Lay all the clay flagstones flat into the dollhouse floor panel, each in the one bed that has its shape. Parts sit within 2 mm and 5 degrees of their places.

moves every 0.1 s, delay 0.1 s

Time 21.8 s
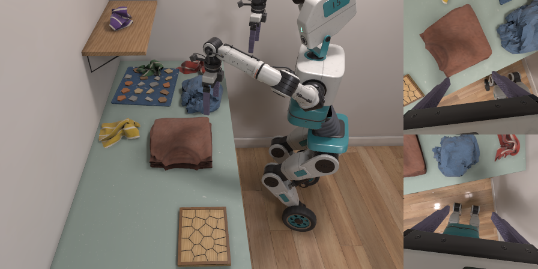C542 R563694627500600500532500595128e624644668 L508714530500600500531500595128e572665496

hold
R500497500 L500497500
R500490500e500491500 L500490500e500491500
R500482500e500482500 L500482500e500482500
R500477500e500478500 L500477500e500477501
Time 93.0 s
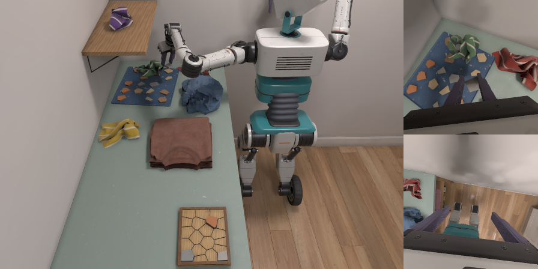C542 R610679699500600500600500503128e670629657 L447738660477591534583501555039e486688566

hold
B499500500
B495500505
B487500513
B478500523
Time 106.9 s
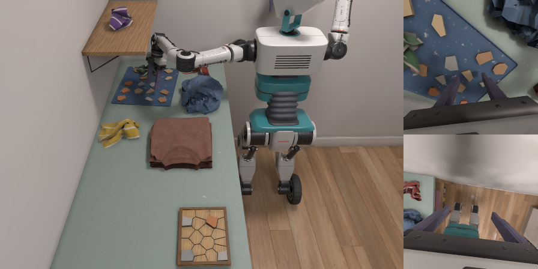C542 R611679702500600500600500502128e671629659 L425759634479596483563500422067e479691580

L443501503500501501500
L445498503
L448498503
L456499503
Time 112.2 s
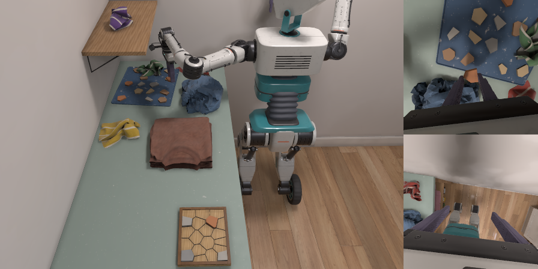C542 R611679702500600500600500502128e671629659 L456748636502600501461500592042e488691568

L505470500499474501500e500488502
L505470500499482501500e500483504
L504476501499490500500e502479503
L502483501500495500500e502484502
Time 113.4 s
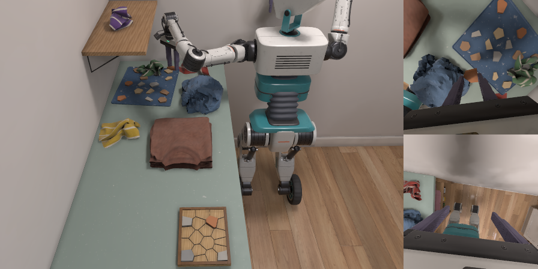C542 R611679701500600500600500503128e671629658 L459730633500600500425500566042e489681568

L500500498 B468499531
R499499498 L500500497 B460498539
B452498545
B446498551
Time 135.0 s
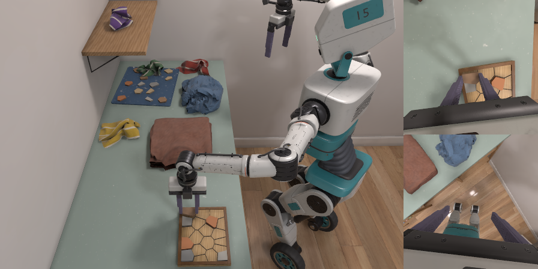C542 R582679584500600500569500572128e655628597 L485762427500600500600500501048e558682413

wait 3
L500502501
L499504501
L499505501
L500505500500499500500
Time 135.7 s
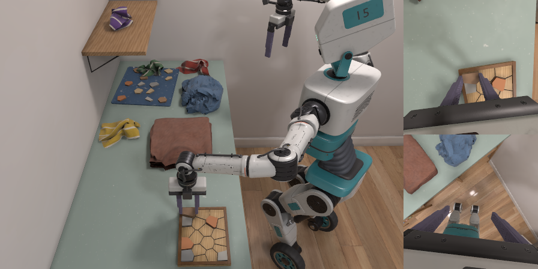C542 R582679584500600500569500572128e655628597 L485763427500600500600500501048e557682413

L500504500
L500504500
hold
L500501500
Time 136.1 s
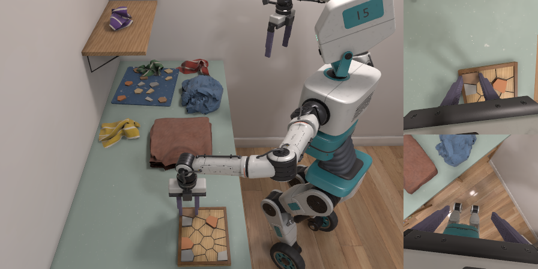C542 R582679584500600500569500572128e655628597 L485765427500600500600500502048e557683413

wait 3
L500500500500500500510
L500500500500500500506
hold
hold
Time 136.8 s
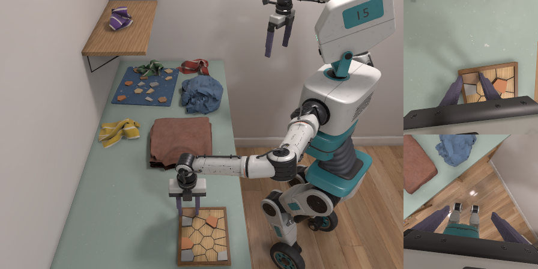C542 R582679584500600500569500572128e655628597 L485765427500600500600500502058e557683413

L500495500
L500487501
L502478505501495501517
L503472512502486501500
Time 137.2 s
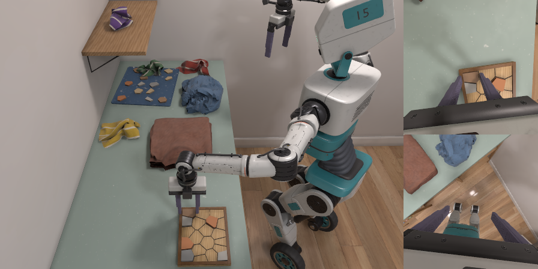C542 R582679584500600500569500572128e655628597 L485762427500600500600500503054e557682413

L504469519503478500500
L505471524504471500500
L506474526504468501500
L506475526504466502500
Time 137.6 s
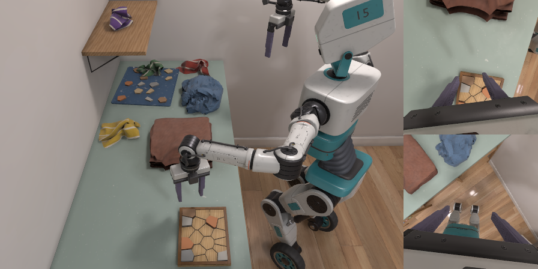C542 R582679584500600500569500572128e655628597 L487749436497600505592501538071e560680412

L505477526504467502500
L504479525504469502500
L504480523504473502500
L504481522503478502500e501499500
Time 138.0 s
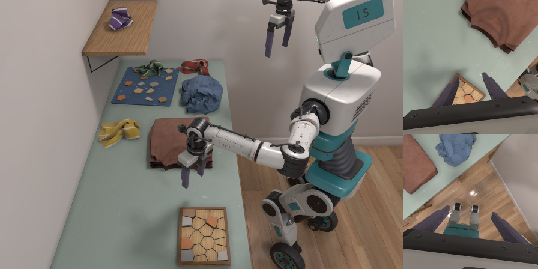C542 R582679584500600500569500572128e655628597 L489739447490599507564501577071e563677411

L504484519502485501500
L503488515501492500500
L502493509500496500500
L501497504
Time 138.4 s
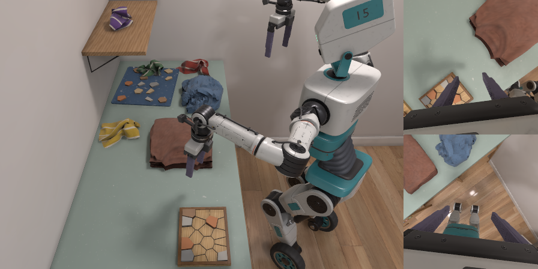C542 R582679584500600500569500572128e655628597 L490732455487599507548500588071e563676412

hold
hold
hold
B502500497
B508500489
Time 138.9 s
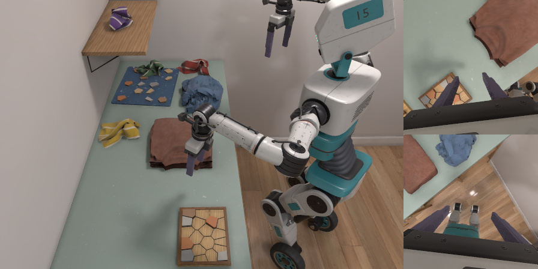C542 R582679584500600500569500572128e655628597 L490732455487599507547500588071e563676412

B517500478
L499501502 B526499466
B533498455
L499500502500501500500 B540498446
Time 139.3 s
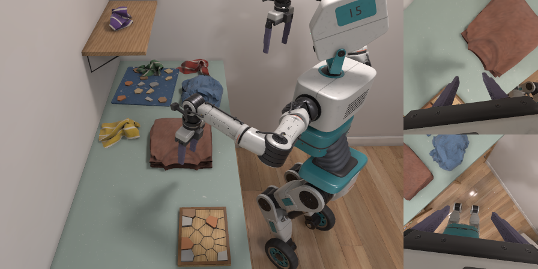C542 R582679595500600500575500567128e655628601 L480732474488599508554500584071e552676422

R501500501 B546498438
B551497432
L500500502 B554496427
B556496424
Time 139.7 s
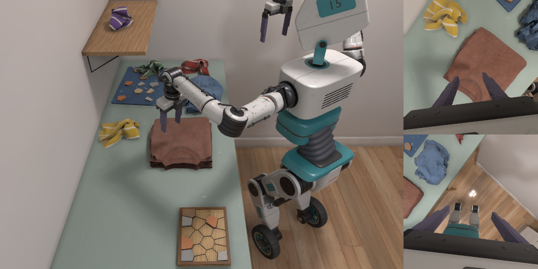C542 R585679621500600500586500551128e658628612 L461732522490599510570500571071e523676455

R501500501 B557496422
B556496423
B554496426
B551496431
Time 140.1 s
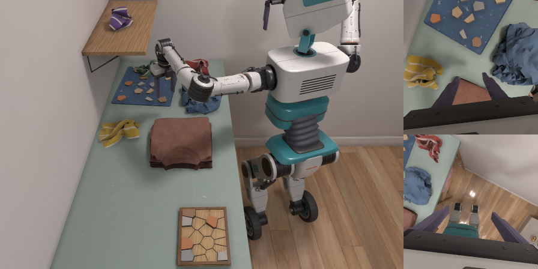C542 R596679652500600500596500529128e665628625 L452732584493599512585500553071e496676505

B546497437
B540498445
B534499454
L499500498 B527499464
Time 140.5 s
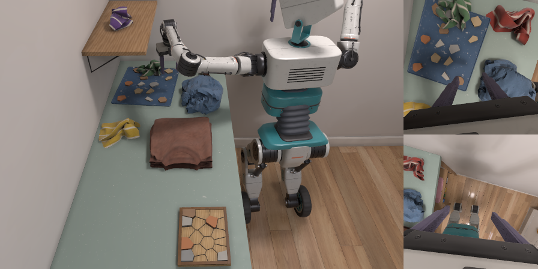C542 R609679673500600500599500511128e672628635 L456732633495599513593500537071e484676549

R499500499 L499500498 B518500475
B509500487
L500499497
hold
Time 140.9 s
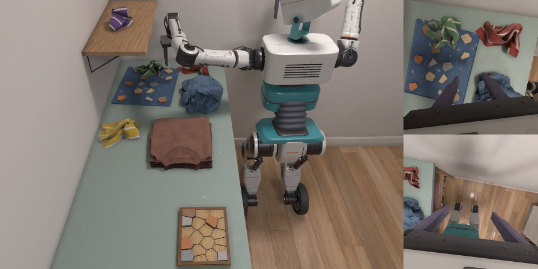C542 R615679680500600500600500505128e676628639 L459732649495599514595500530071e481676568

hold
hold
hold
L493500505
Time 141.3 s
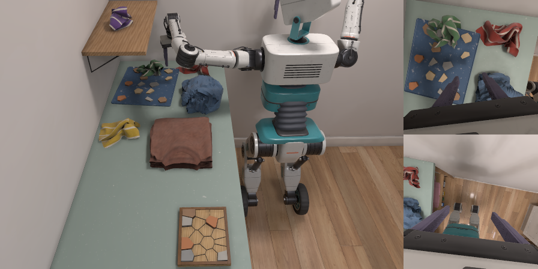C542 R614679679500600500600500505128e676628638 L459732648495599514595500531071e481676567

L485502512
L483514520
L484526526
L487537529
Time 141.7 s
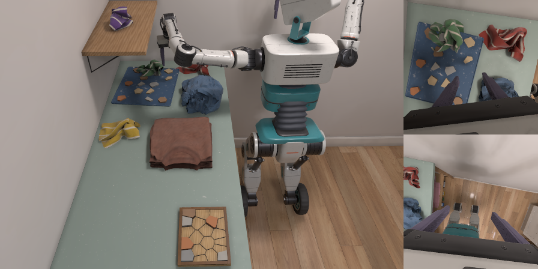C542 R614679679500600500600500505128e676628639 L453736655496599514595500531071e479678573

L489544532
L488546533
L484543534
L474530533
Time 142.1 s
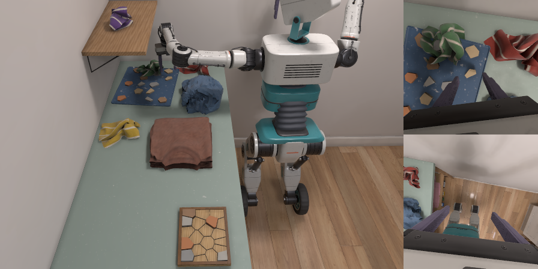C542 R614679679500600500600500505128e676628639 L447754669496599513595499530071e474687587

L466517530
L465504521500500501500
L468496513
L477498506
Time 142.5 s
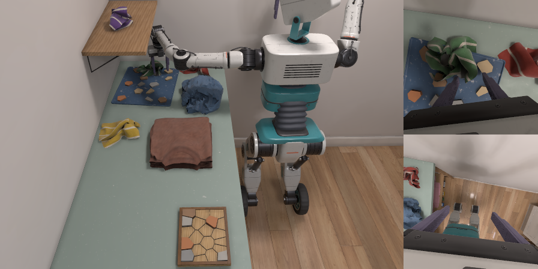C542 R614679679500600500600500505128e676628639 L434761679497599513595499530071e474701604

L487505502
L493504500
hold
hold
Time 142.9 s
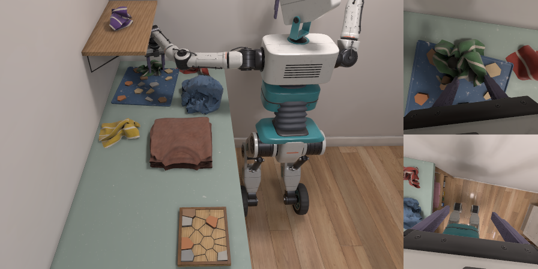C542 R614679679500600500600500505128e676628639 L429762680496599513595500530071e475704611

hold
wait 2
L500500501500500500494
hold
hold
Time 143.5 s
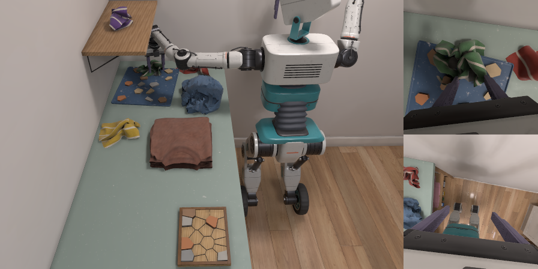C542 R614679679500600500600500505128e676628639 L429762681496599513595500530071e475704611

hold
hold
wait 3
L500503501
L500509502
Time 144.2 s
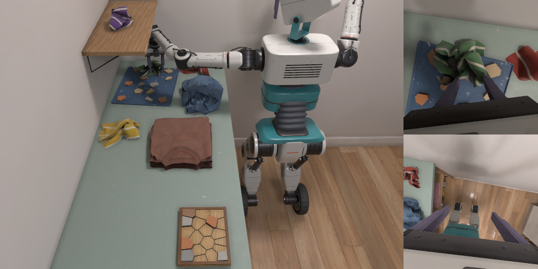C542 R614679679500600500600500505128e676628639 L429762681496599513595500530065e475704611

L501512502
L501512501
L500508500500500500460
L499503500500500500460
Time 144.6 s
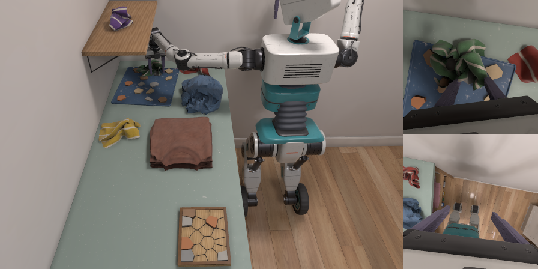C542 R614679679500600500600500505128e676628639 L429766681496599513595500530065e475705611

L499501500500500500460
L500500500
L500500499500500500460
L500500499500500500490
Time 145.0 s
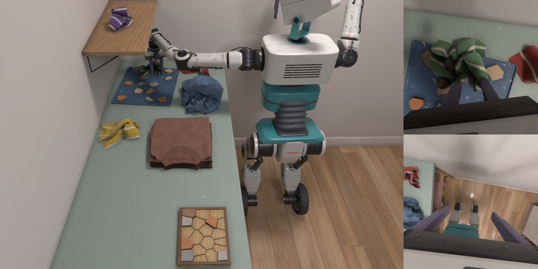C542 R614679679500600500600500505128e676628639 L429767682496599513595500530046e475705611

L500500500500500500490
L500500500500500500490
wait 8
L502493498500498500500
L504488495500495500500
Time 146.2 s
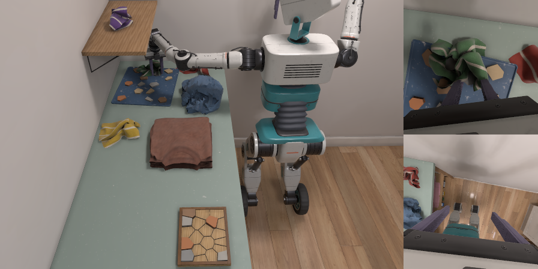C542 R614679679500600500600500505128e676628639 L429767681496599513595500531046e475705611

L508491491500486500500
L513498487500477500500
L516499482500470499500
L516495478501466499500
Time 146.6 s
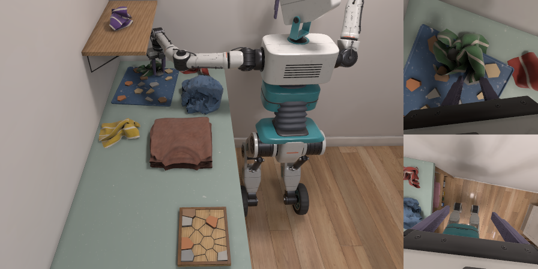C542 R614679679500600500600500505128e676628639 L433764677491599512584501554046e474701604

L516490476501464499500
L515486475500463499500
L514483473500463498500
L514480471500464498500e504482477
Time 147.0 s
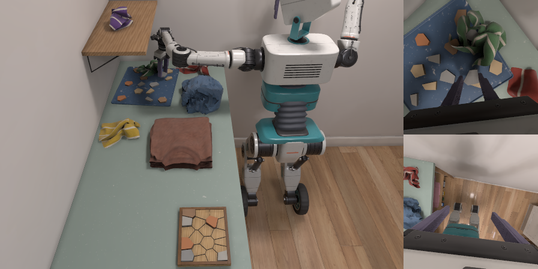C542 R614679679500600500600500505128e676628639 L440759666487599507544500590046e473691592

L514478468500464499500
L513477467500464499500
L512477464499464499500
L511477460499463499500
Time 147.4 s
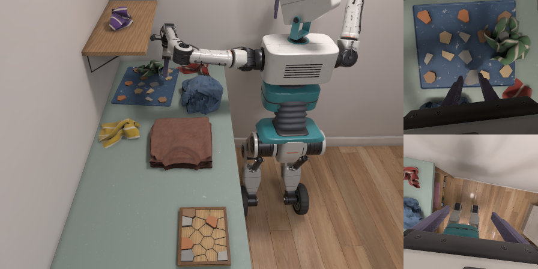C542 R614679679500600500600500505128e676628639 L446750652486599500491499600046e476682581

L510479455500463499500
L509481451500465499500
L507486450500470499500
L505491451500476499500
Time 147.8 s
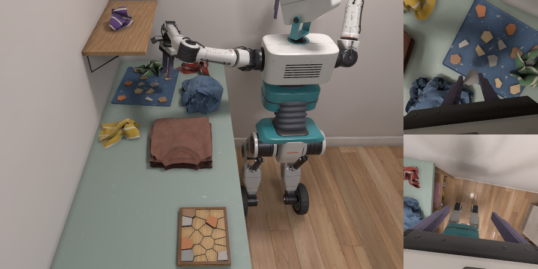C542 R614679679500600500600500505128e676628639 L450741632488599493441499581046e482671568

L503496458500484500500
L502500465499491500500
L501501475499496499500
L500501483499498499500
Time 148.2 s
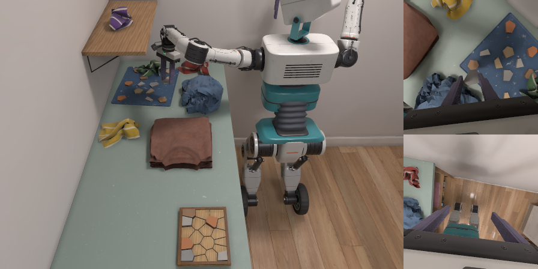C542 R614679679500600500600500505128e676628639 L452740614491599491425499567046e492666555

L500501491
L500500497
hold
hold
B499500501
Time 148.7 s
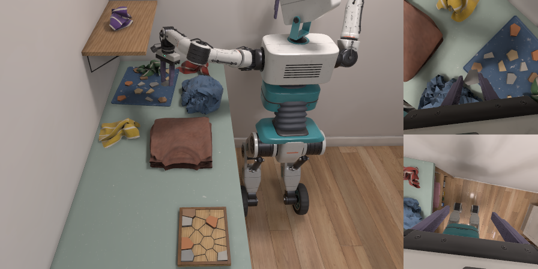C542 R614679679500600500600500505128e676628639 L452740611491599490425500566046e494665553

B495500506
B488500516
B480499529
R499499498 L500500498501500500500 B473499540
